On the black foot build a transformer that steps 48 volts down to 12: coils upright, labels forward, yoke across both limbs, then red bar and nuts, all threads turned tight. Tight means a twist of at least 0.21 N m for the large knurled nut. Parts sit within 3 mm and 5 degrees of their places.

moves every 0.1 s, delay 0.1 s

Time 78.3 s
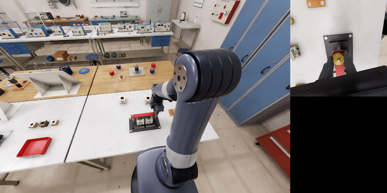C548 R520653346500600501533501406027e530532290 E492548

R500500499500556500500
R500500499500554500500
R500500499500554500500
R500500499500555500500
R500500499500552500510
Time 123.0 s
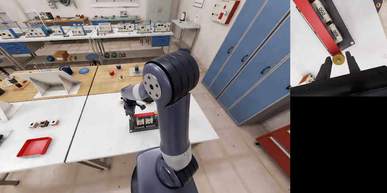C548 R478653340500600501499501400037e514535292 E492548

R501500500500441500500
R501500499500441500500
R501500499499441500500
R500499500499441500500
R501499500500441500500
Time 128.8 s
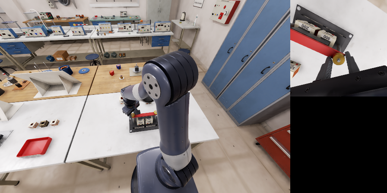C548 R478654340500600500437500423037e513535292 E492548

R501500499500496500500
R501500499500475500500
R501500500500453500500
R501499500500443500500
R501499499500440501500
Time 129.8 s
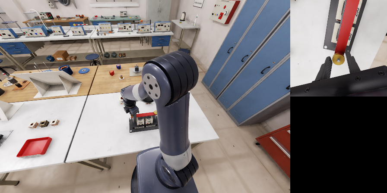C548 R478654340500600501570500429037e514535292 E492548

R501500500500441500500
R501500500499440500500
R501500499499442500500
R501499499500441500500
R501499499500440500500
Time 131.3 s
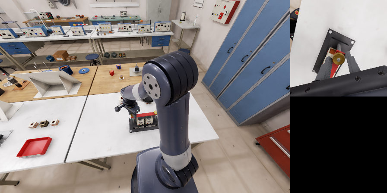C548 R478654340500600501417500555037e513535292 E492548

R501499500500465500500
hold
hold
R501500499
hold
hold
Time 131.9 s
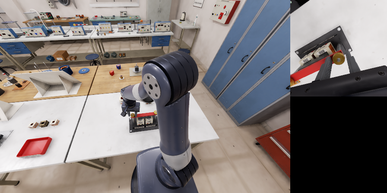C548 R478654340500600500400500506037e514535292 E492548

hold
R502500500
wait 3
R501500500500500500463
hold
hold
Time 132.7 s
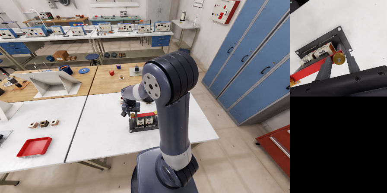C548 R478654340500600500400500506033e514535292 E492548

R502499499
hold
hold
R502499499500513500500
R501499499500537500500
R501499499500553500500
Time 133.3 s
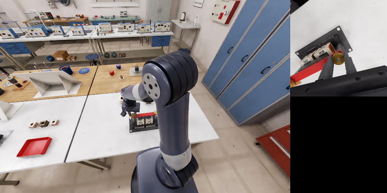C548 R478654340500600500401500514027e514535292 E492548

R501499499500558500500
R501499499500559500500
R501499499501560500500
R501499499501558500500
R501499499500559500500
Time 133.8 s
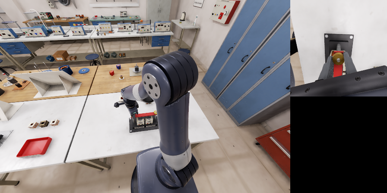C548 R478654340500600501464499593027e514535292 E492548

R501499500500559500500
R501499500500560500500
R501499500500559500500
R501499500500560500500
R501499500500558500500
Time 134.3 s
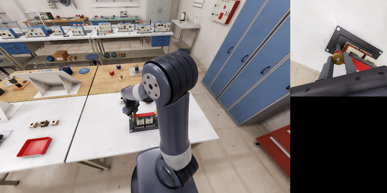C548 R478654340500600500568500573027e514535292 E492548

R501499500500559500500
R501499500500559499500
R501499500500559499500
R501499500500560499500
R501499500500559500500
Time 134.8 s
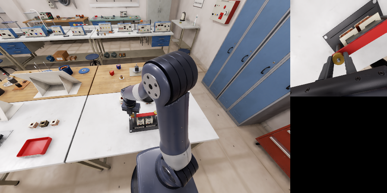C548 R478654340500600500596500472027e513535293 E492548

R501499500500560500500
R501499500500560499500
R502499500500558499500
R502499500500558500500
R502499500500559500500
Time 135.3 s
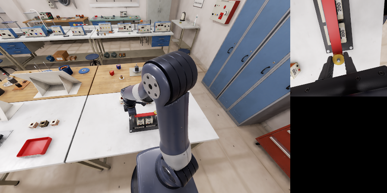C548 R478654340500600500516500401027e513535293 E492548

R502499500500560500500
R502499499500546500510
R502499499500522499500
hold
R500500500500500500500
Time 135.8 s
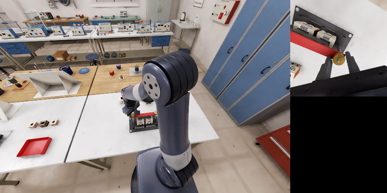C548 R478654340500600500436500423037e513535292 E492548

R500500500500487500500
R501500500500464500500
R501500499500448501500
R501499499500443501500
R501499500500442500500
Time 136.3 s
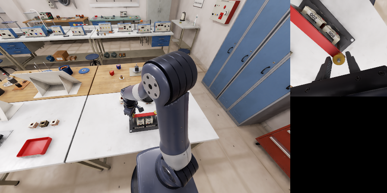C548 R478654340500600500477500403037e513535293 E492548

R501499500500441500500
R501500499500442500500
R501500499500443500500
R501499500500442500500
R501499500499442500500
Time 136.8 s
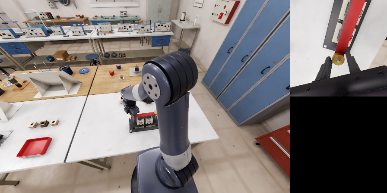C548 R478654340500600501576501435037e513535292 E492548

R501500500499442500500
R501500500500443500500
R501499500500442500500
R501499499500443500500
R501500499500443500500
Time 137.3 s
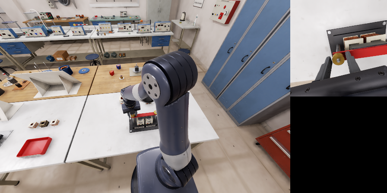C548 R478654340500600501593500538037e513535293 E492548

R501500500500442500500
R500499500500442500500
R501499500499442500500
R501500499499442500500
R501500500500442500500
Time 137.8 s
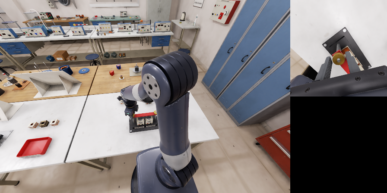C548 R478654340500600501509499600037e513535293 E492548

R501499500500443500500
R501499499500442501500
R501500499500442501500
R501500500500442500500
R501499500500455500500
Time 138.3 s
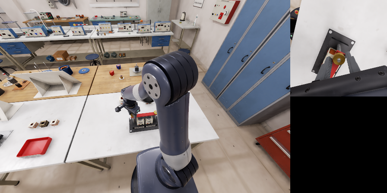C548 R478654340499600501416499554037e513535292 E492548

R501499500500479500500
hold
hold
R500500499500501500463
hold
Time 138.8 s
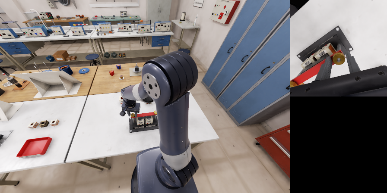C548 R478654340500600501401500516037e513535292 E492548

hold
R501499500
R501499500500504500500
R501499500500523500500
R501499500500543500500
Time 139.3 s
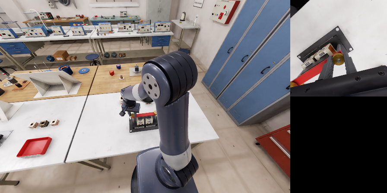C548 R478654340500600500402500518028e513535293 E492548

R501499500500552500500
R501499500501554500500
R501499500501555500500
R501499500500554500500
R501499500500554500500
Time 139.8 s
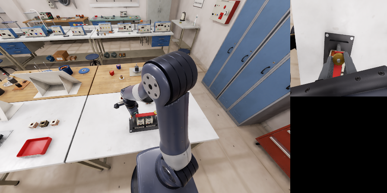C548 R478654340500600501456499590028e513535293 E492548

R501499500500554500500
R501499500500555500500
R501499499501553500500
R501499499501554500500
R501499499500555500500
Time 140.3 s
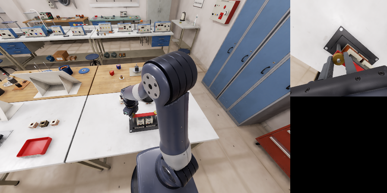C548 R478654340500600501553500585028e513535293 E492548

R501500499500555500500
R501500499500554500500
R501500499500555500500
R501500499500554500500
R501500499500552500500
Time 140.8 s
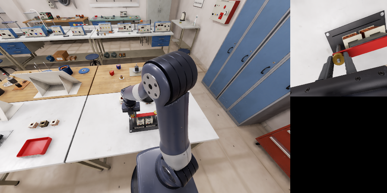C548 R478654340500600501600500499028e513535293 E492548

R501500499500547500500
R501500499500539500500
R501499499500531500500
R501499499500528500500
R501499499500527500500
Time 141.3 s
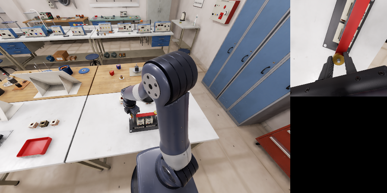C548 R478654340500600501568501427028e513535292 E492548

R501499499500520500500
R501499499500514500500
R501499500500496500500
R501499500500491500500
hold
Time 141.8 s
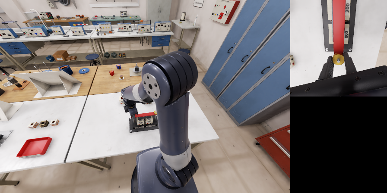C548 R478654340500600501546501411027e513535293 E492548

hold
hold
R501499499500508500500
R502498499500517500500
R502498499500521500500
R502498499500521500500
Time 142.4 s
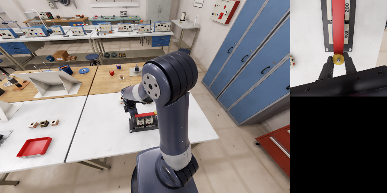C548 R478654340500600501542501409027e513535292 E492548

R502498499500520500500
R501498499500517500513
R501498499500511500500
hold
hold
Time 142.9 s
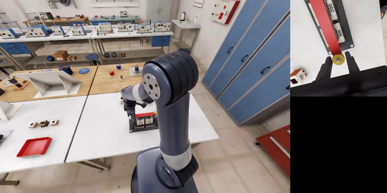C548 R478654340500600501509501400040e514535292 E492548

R501500500
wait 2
R501494500
R501487500
R501477499
R503468496500500500540
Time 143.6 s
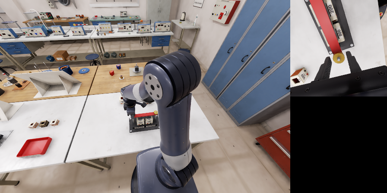C548 R478651340500600501508501400040e515534291 E492548

R508460490500500500540
R513457483500500500540
R517464478500500500540
R518473477500500500540
R514483482499500500538
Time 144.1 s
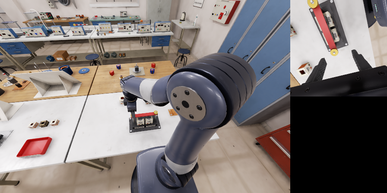C548 R483632333499600502508502400072e526529275 E492548

R509490489
R504496495
hold
hold
hold
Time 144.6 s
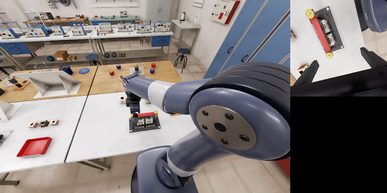C548 R487627328499600501508501400110e532528268 E492548

hold
R501499500
R501499501
hold
hold
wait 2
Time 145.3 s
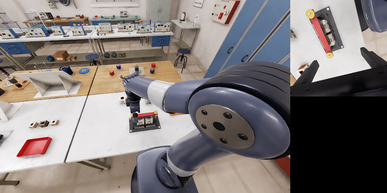C548 R487626328499600501508501400110e532528268 E492548

hold
hold
hold
hold
hold
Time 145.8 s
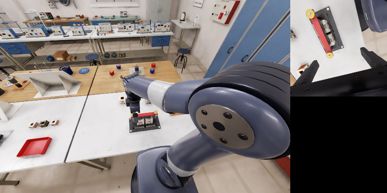C548 R487626328499600501508501400110e532528268 E492548

done
